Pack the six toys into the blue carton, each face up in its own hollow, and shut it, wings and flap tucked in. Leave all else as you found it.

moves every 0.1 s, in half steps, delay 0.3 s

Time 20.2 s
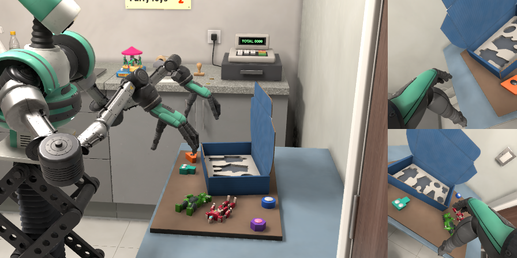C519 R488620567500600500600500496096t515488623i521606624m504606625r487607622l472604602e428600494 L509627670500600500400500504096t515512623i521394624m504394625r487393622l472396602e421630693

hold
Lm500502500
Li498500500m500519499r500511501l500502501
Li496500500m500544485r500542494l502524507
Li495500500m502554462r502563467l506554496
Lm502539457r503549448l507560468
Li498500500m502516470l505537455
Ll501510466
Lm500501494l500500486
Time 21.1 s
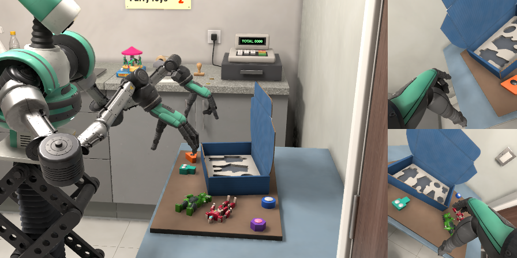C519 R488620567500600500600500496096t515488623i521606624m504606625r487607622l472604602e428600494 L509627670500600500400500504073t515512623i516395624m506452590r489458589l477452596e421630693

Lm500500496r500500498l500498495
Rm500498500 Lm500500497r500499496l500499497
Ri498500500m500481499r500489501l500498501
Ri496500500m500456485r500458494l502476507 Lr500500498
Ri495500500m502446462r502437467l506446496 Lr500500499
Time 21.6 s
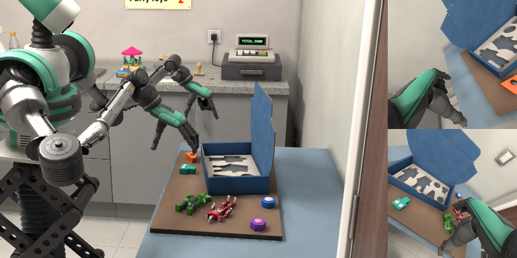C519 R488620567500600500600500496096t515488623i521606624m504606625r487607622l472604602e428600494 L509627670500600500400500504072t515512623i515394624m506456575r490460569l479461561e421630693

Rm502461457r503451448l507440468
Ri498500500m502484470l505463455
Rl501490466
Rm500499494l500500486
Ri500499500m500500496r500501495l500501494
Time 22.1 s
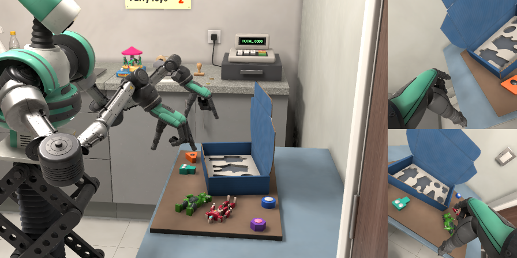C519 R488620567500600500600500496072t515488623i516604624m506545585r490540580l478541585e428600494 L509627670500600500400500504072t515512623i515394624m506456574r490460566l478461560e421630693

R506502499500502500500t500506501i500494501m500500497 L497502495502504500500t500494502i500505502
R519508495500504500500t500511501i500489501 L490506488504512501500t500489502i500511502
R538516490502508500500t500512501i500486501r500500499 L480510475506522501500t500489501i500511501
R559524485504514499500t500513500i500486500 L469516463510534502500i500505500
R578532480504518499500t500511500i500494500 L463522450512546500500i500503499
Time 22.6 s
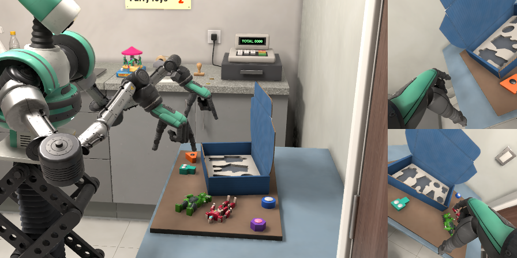C519 R489620567500600500600500495066t515492624i515601625m506544575r490540567l479539560e428600494 L508628670500600501400500507067t515509624i515398625m506456574r490460566l478461560e421630693

R595534476504520499500t500506500i500496500 L459522441514554498500t500501500i500501500
R605534474507522497500t500504500i500495500 L461524437517560497500t500491501i500511501m500500499r500500499l501500499
R608534472507524497500t500509500i500488500m500500498r500500498l500501498 L469524439517560495500t500497500i500501500m500501500r500501500l501500500
R608536472505524497500t500504500i500496500m500500499r500500499l500500499e534502540 L481524440515560494500t500493500i500507500m500500499r500500499l500500499
R607536474505524497500t500499500i500504500m500500501r500500501l501500500e538498544 L491524440513560492500t500503499i500496499m500500501r500500501l500500501
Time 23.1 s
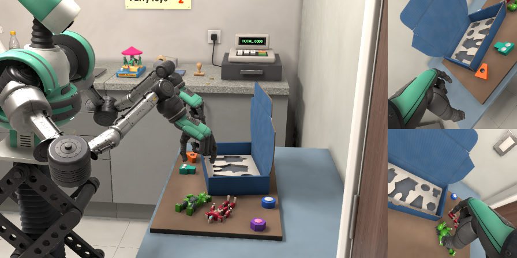C519 R508628561500600503598501481042t515508624i515586625m506544574r490540566l479539560e431602499 L499633658503599512410498544053t515500625i515408625m506456574r490460566l478461560e415631695

R607534474505524495500m500500501r500500501e539498551 L501524441512560490500l500500501
R607534474505524495500t500497500l500500501e539496559 L509524443512560490500l501500500
R597534475505522495500e539490561 L514522450510556487500
R584532479505520495500 L517522456508548487500r500500499
R565524484503516494500 L513518466504538490500m500500499
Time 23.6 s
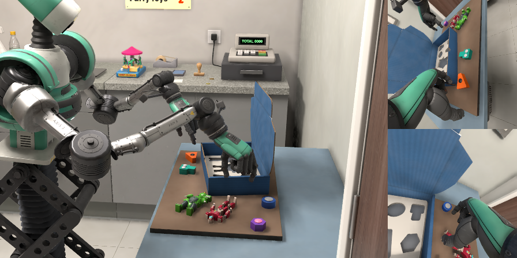C519 R539639553503600508591501458039t515510624i515584625m506544574r490540566l479539559e443603513 L497640641522595520452493587050t515498624i515410625m506456575r490460567l479461560e417630697

R544516491501512496500 L510512477503526494500
R525508494500506498500 L506506487501514496500
hold
hold
hold
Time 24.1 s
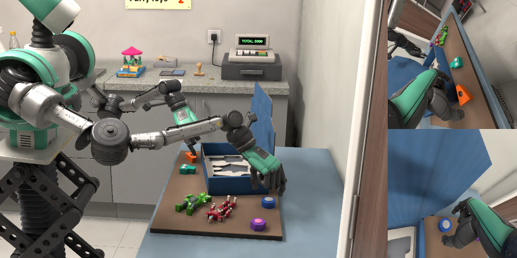C519 R555645549506599510585500448040t515509624i515584625m506544574r490540566l478539560e450600526 L501644632535592516480491598050t515498624i515409625m506456574r490460566l479461559e421629695

R500502502t500501500i500499500 L500498500500500500500
R500514502t500506500i500495500
R500524502 L500500500
R500530502i500495500
R500526502t500503500i500495500
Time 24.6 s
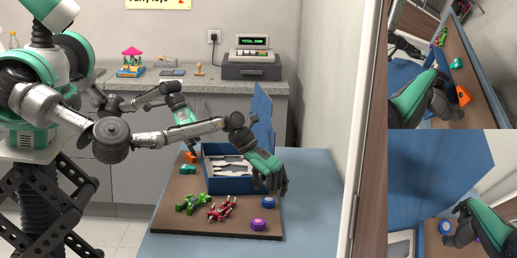C519 R555646549506599510585500447037t515511624i515583625m506544574r490540566l478539560e450600526 L501644632535592515480491598050t515498624i515409625m506456574r490460566l479461559e421629695

R498520500t500503500i500495500
R498510500t500503500i500495500
R500504500t500504500i500495500
Rt500504500i500496500
Rt500504500i500496500
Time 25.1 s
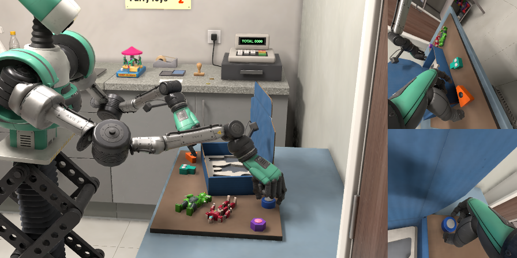C519 R555652549506599510585500448028t515517624i516575625m506544574r490540566l478539560e450602527 L501644632535592515480491598050t515498624i515409625m506456574r490460566l479461559e421629695

Rt500504500i500495500
Rt500504499i500496499
Rt501514497i501487497m500500497r500500498l501501498
Rt502523494i503478493r500500497
Rt502525493i503476492m500500497r500500497l501500497
Rt502526493i503475492m500500497r500500497l500500498
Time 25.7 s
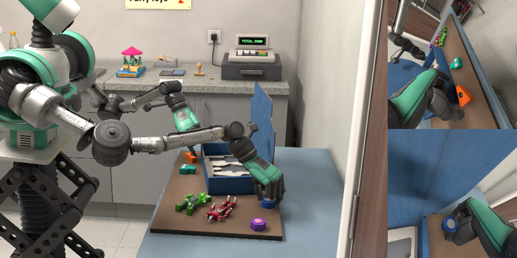C519 R555653549506599510585500448022t515521625i516571626m506544574r490540566l478539560e450602527 L501644632535592515480491598050t515498624i515409625m506456574r490460566l479461559e421629695

Rm500500497r500500497l500500498
Rm500500497r500500497l500500498
Rm500500497r500500497l501501498
R496496501
R483484507m500500497r500501497l500501498
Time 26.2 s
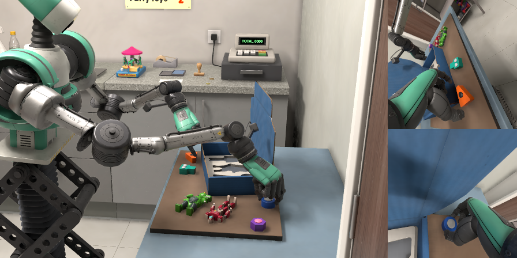C519 R555653549506599510585500447019t515522624i515569625m506544569r490540562l479540556e450602527 L501644632535592515480491598050t515498624i515409625m506456574r490460566l479461559e421629695

R465466515500502500500
R441438529500504500500
R418418544500506500500m500501498r499501499l500501498e483500455
R406420558500508500500
R411438567500508502500
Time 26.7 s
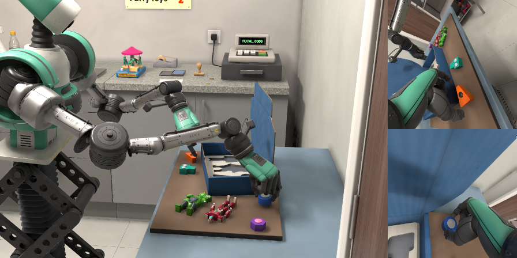C519 R551649551506599510585500447019t515523624i515569625m506544565r491541558l479541553e448603524 L501644632535592515480491598050t515498624i515409625m506456574r490460566l479461559e421629695

R438464573500508502500t501525492r500501499
R468488578500508502500
R506512580500508502500
R534530580500508502500
R551550575500508502500
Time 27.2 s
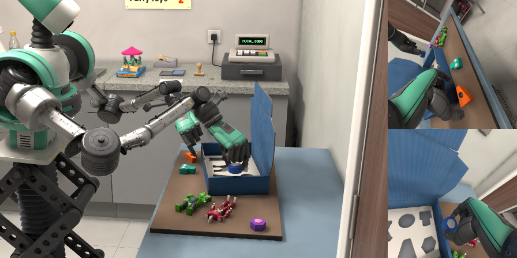C519 R531632566509599509581499441020t515523624i515570625m506545563r490542556l478542551e446605519 L500644632535592515480491598050t515498624i515409625m506456574r490460566l479461559e421629695

R557562564500506500500
R548554546500504498500
R532536529500504498500
R516518513
hold
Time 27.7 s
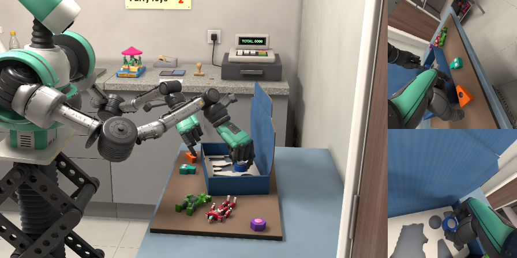C519 R541643587507599508576500435019t515523624i515570625m506545563r490542556l478542551e453603545 L501644632535592515480491598050t515498624i515409625m506456574r490460566l479461559e421629695

hold
R500498500
hold
R502502502
R501506504
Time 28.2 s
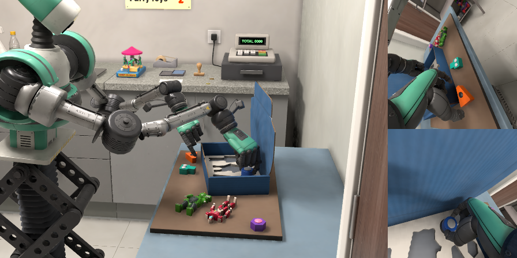C519 R544647590508599508575499434019t515523624i515570625m506545563r490542556l478542551e453602548 L501644632535592515480491598050t515498624i515409625m506456574r490460566l479461559e421629695

R500508502
R500510500
R500510500
R500508500
hold
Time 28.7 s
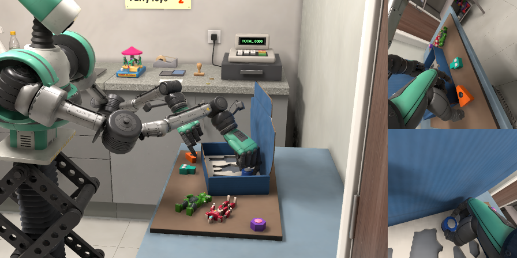C519 R544648590508599508575499434019t515523624i515570625m506545563r490542556l478542551e453602549 L501644632535592515480491598050t515498624i515409625m506456574r490460566l479461559e421629695

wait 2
Rt501513497i502487497
Rt501500500i500499500
Rt500499500i500501500
Rt500499500i500502500
Rt500499500i500502500
Rt500498500i500502500
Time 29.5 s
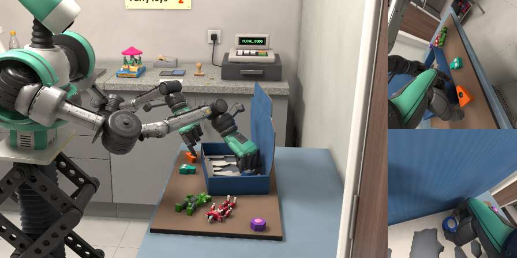C519 R544650590508599508575499434021t515522624i515570625m506545563r490542556l478542551e453603550 L501644632535592515480491598050t515498624i515409625m506456574r490460566l479461559e421629695

Rt500496500i500504500m500499504r500500503l500499503
Rm500499506r500499504
Rm500500506r500497504l501498506
Rm500500506r500499505l500499503
Rm500500505l500500503
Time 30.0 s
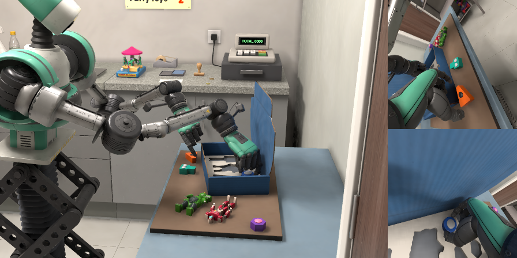C519 R544649590508599508575499434026t515519624i515575625m506545564r490542557l478542551e453603550 L501644632535592515480491598050t515498624i515409625m506456574r490460566l479461559e421629695

Rr500500504l500500502
Rm500500502r500500502
Rr500500502l500500501
Rl500500501
R498492500 L497492506500498502500
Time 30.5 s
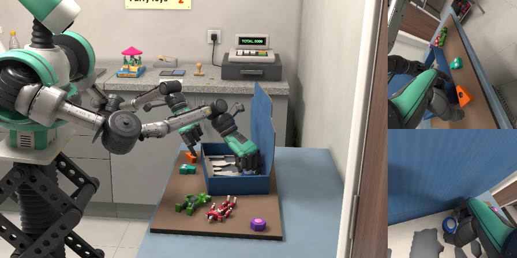C519 R544649590508599508575499434029t515517624i515577625m506544573r490541564l478540557e453603550 L501644632535592515480491598050t515498624i515409625m506456574r490460566l479461559e421629695

R498478502e505488493 L494482513497494508500
R491458503500506502500l501499501 L488464524491488517500
R479438507499514504500 L482444538486482526500
R464436513499524506500 L478432547481478531500e513488506
R449450518500534510500 L476430551481476533500
R434472522500544514500e505482533 L479438545482478527500
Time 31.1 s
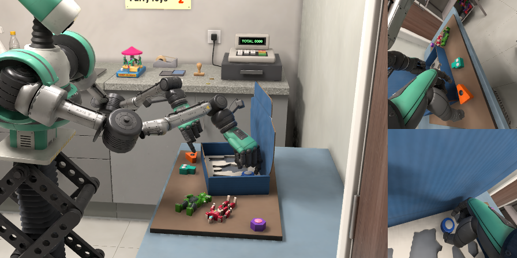C519 R543643591508599508573500432029t515517624i515577625m506544574r490540566l479539559e454600549 L499639636526596513475494597050t515498624i515409625m506456574r490460566l479461559e422627697

R425488525500552516500e505476533 L487454532487484520500
R426496523501552516500e506474527 L491474519492490513500
R436498522504544515500e513454510
R443500517504540513500e518436499
R439504515504544513500e515434496 L500500498
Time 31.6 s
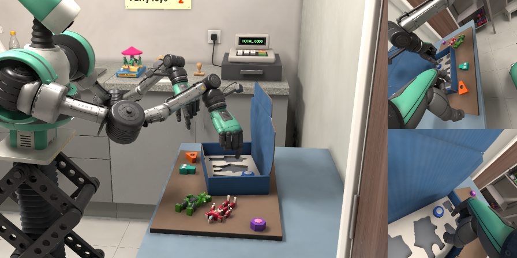C519 R527634596501600507543506410029t515516624i515577625m506544574r490540566l479539560e456595555 L493624646502600501459500591050t515498624i515409625m506456574r490460566l479461559e424625698

R429512517506550515500e510446500
R426526519508550515500e505470497
R434544518508546513500e500494498
R449548514506536511500e498506498
R464540511505524509500e500504500
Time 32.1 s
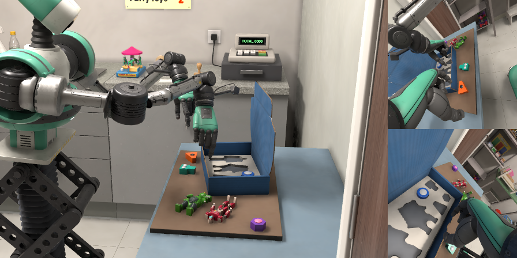C519 R510636602495599513503513401029t515516624i515577625m506544574r490540566l479539560e459582554 L493623647501600500458500591050t515498624i515409625m506456574r490460566l479461559e424624698

R479526505503514505500e501500496
hold
R498500500502502500500
hold
hold
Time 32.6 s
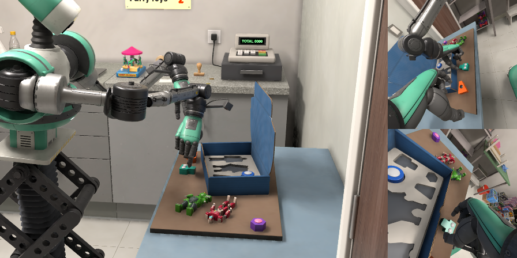C519 R500646605493598519478517404029t515516624i515577625m506544574r490540566l479539560e459582554 L493623647501600500458500591050t515498624i515409625m506456574r490460566l479461559e425625698

R500512500500500502500t500505500i500495500
R500524500
R498528500500502500500i500495500
R498524500t500504500i500495500
R500518500i500495500
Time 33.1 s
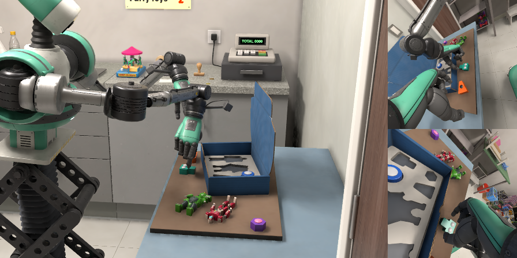C519 R500646605492598520477517404027t515517624i515576625m506544574r490540566l479539560e459583554 L493623647501600500458500591050t515498624i515409625m506456574r490460566l479461559e424624698

R500510500t500503500i500495500
Rt500504500i500495500
R500500500t500504500i500494500
Rt500504500i500494500
Rt500504500i501494500
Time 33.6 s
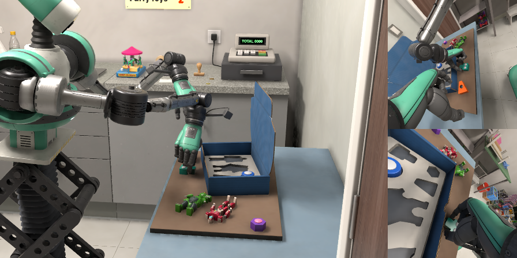C519 R500652605492598520477517404017t515524624i515568626m506544574r490540566l479539560e458585555 L493623647501600500458500591050t515498624i515409625m506456574r490460566l479461559e424624698

Rt500499500i500498500
Rt501509498i502490497m500500499r500500499l500500499
Rt502519494i503481492m500500497r500500497l500500497
Rt502526491i504476489l501500497
Ri504477490m500500497r500500497
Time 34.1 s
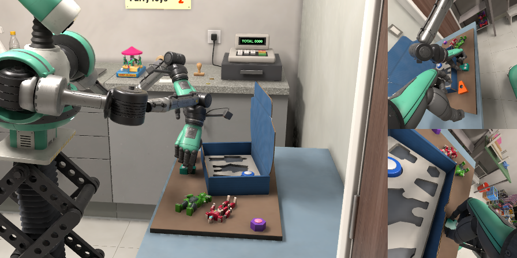C519 R500652605492598520477517404011t515527625i515562626m506544574r490540566l479539560e458586555 L493623647501600500458500591050t515498624i515409625m506456574r490460566l479461559e424624698

Rt503525491i502476490m500500497r500500497l501501497
Rm500500497
Rt508524492m500500497r500500497l500500498
R500498500500498500500m500500497r500500497l500500498
R502484498500492500500
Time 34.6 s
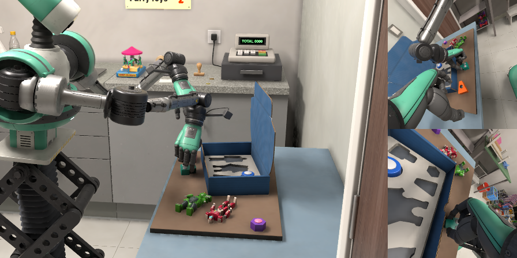C519 R500652605493598520477517404008t512530623i517560625m506544569r490540561l479540555e458585555 L492623647501600500458500591050t515498624i515409625m506456574r490460566l479461559e424624698

R507464495500484500500m500500497r500501498l500501498
R513438492500472500500e508452487
R518424489502462500500e509434483
R525432484502450500500t502524491m500501498r499501499l500501499e506442477
R527452482500442500500e502460474
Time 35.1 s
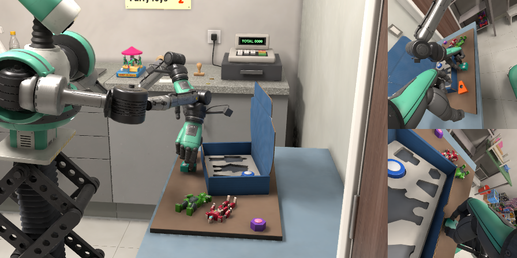C519 R500649605491598519482517403008t517529624i515560625m506544565r490540558l479540553e459584554 L493623647501600500458500591050t515498624i515409625m506456574r490460566l479461559e424625698

R529478482500438500500e502476474
R529492484500438500500r500501499e499482469
R529498482500440500500e499484469
R529498482500440500500
R529500484502438500500
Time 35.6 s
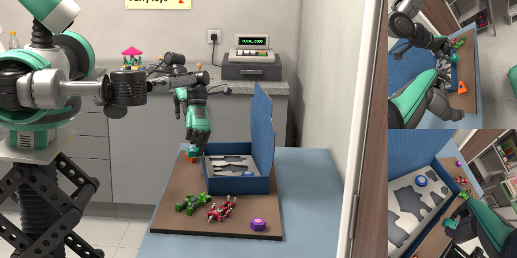C519 R506635600483598513528518406008t517530624i515561626m506545563r490542557l478541551e460571548 L492623647501600500458500591050t515498624i515409625m506456574r490460566l479461559e424625698

R527500484502438498500
R527500482500438498500t501524492i505475489r500501500
R527500482500438500500
R527500482502438500500
R527498484502440498500
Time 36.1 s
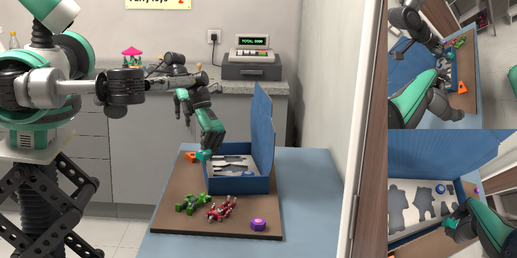C519 R515634595478598501578518440008t517530624i515561626m507545562r490542556l478542551e459568537 L493623647501600500458500591050t515498624i515409625m506456574r490460566l479461559e424624698

R527498484500440498500
R527500484500438500500
R527500482500438500500
R527500482502438498500e491506468
R525498482502438498500e492502474
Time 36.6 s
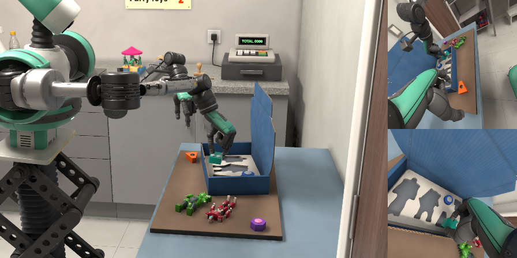C519 R521634590480597490597519486008t516529624i515561626m507545562r490543556l478542551e457569529 L493623647501600500458500591050t515498624i515409625m506456574r490460566l479461559e424624698

R525498482500438500500
R525498482500438498500
R525502482500438498500
R527500480500438498500
R525500480500438500500
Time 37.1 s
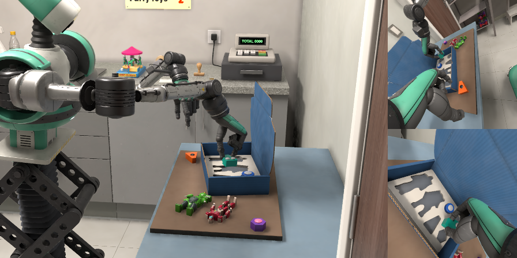C519 R530635585489597480586519546008t516529624i515561626m507545562r490543556l478542551e455572521 L493623647501600500458500591050t515498624i515409625m506456574r490460566l479461559e424624698

R525506482500438500500t501524491
R525516482500438498500
R523538483500444498500
R519552485500454498500
R514548490500466498500
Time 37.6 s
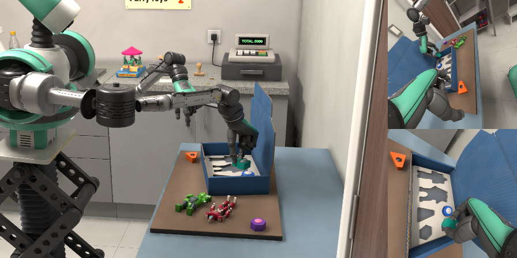C519 R537636579501597478548519586008t516530624i515561626m507545562r490543556l478542551e456578525 L493623647501600500458500591050t515498624i515409625m506456574r490460566l479461559e424624698

R509534493500478498500
R505516497498488498500
R500506500
hold
hold
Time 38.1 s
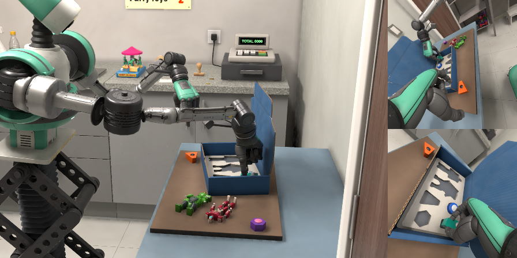C519 R541646576509598480519518596008t516530624i515561626m507545562r490543556l478542551e457584534 L493623647501600500458500591050t515498624i515409625m506456574r490460566l479461559e424624698

R498498500500494500500
R498498500500482500500
R498500500500472500500
R498504500500470500500
R498506502500476500500
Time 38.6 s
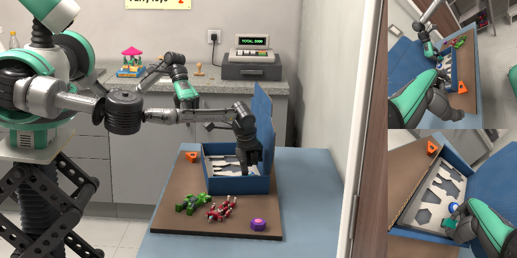C519 R541647576510597479516519597008t516530624i515561626m507545562r490543556l478542551e458584536 L493623647501600500458500591050t515498624i515409625m506456574r490460566l479461559e424624698

R500506502
R500508500
R498508498
R498506500
R500502500t501523492
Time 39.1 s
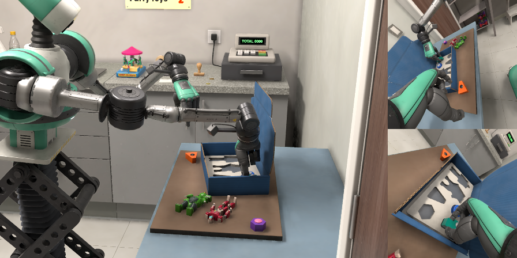C519 R541648577514597482495519598008t516530624i515561626m507545562r490543556l478542551e459584545 L493623647501600500458500591050t515498624i515409625m506456574r490460566l479461559e424624698

hold
hold
hold
hold
Rt500512497i502487496
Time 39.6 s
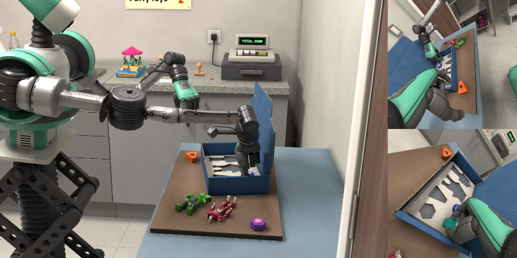C519 R541649576514597482495519598008t515530624i515561626m507545562r490543556l478542551e459584546 L493623647501600500458500591050t515498624i515409625m506456574r490460566l479461559e424624698

Rt501500500i500499500
Rt500499500i500501500
Rt500499500i500501500
Rt500499500i500502500
Rt500498500i500502500
